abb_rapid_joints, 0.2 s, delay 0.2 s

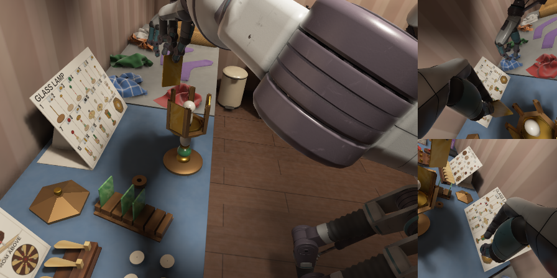R joints 108 66 -65 83 107 -68 -35, 801 -438 1069, 7 7 -100, 66 75 10, 3, tips 21 41 153, 24 75 155, 9 54 93. L joints 142 22 -96 100 83 -56 45, 720 -173 1175, 6 -6 -100, -75 65 -8, 0, tips 21 -45 154, 25 -63 154, 9 -56 79. Torso joints 408. Base. Camera 618 588 1481, -4 -79 -61, -99 -6 14
T_ROB_R: MoveAbsJ [108.3,65.9,-65.4,83.1,107.0,-67.8,-35.2], vmax, fine, tool0;
T_ROB_R: g_MoveTo 3.2;
T_ROB_R: Set_thumb [20.9,41.1,153.0];
T_ROB_R: Set_index [23.8,75.4,155.0];
T_ROB_R: Set_middle [8.7,54.0,92.7];
T_ROB_L: MoveAbsJ [142.4,21.6,-96.2,100.0,83.3,-56.2,45.1], vmax, fine, tool0;
T_ROB_L: g_MoveTo 0.0;
T_ROB_L: Set_thumb [21.1,-44.6,153.7];
T_ROB_L: Set_index [25.4,-62.6,154.4];
T_ROB_L: Set_middle [8.8,-55.6,78.9];
Set_torso [407.6];
Set_base [0.0,0.0,0.0];

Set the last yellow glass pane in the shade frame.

T_ROB_R: MoveAbsJ [108.4,65.9,-65.4,83.2,106.9,-67.8,-35.0], vmax, fine, tool0;
T_ROB_R: g_MoveTo 3.7;
T_ROB_R: Set_thumb [20.9,40.9,153.0];
T_ROB_R: Set_index [23.5,75.8,155.1];
T_ROB_R: Set_middle [8.7,54.0,92.8];
T_ROB_L: MoveAbsJ [140.7,15.8,-95.6,99.0,82.0,-53.7,44.7], vmax, fine, tool0;
T_ROB_L: Set_thumb [24.0,-61.7,148.5];
T_ROB_L: Set_index [26.7,-54.6,151.4];
T_ROB_L: Set_middle [8.8,-55.6,78.8];
Set_base [-0.2,0.1,0.0];
